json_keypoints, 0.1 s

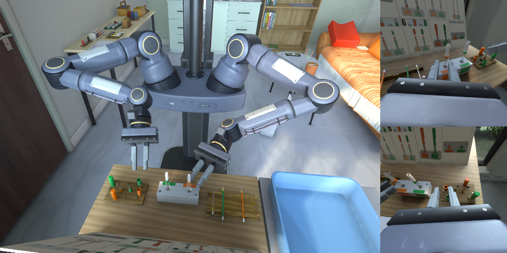R 522 -121 870, 77 12 -62, 16 -99 0, 22. L 534 57 847, 85 -47 -21, -49 -87 0, 22. Base. Camera 968 84 1401, -78 -8 -62, -11 99 0
{"right": {"points": [428.9, -135.8, 945.0, 518.3, -100.0, 870.3, 524.9, -141.7, 870.2]}, "left": {"points": [431.7, 113.4, 872.2, 524.0, 38.3, 846.6, 544.4, 74.9, 846.7]}, "base": [0.0, 0.0, 0.000]}

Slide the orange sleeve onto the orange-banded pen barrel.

{"right": {"points": [436.4, -130.4, 932.9, 526.2, -100.5, 856.2, 530.1, -142.6, 856.0]}, "left": {"points": [423.3, 134.0, 900.7, 517.1, 68.5, 859.0, 534.5, 106.6, 859.1]}}
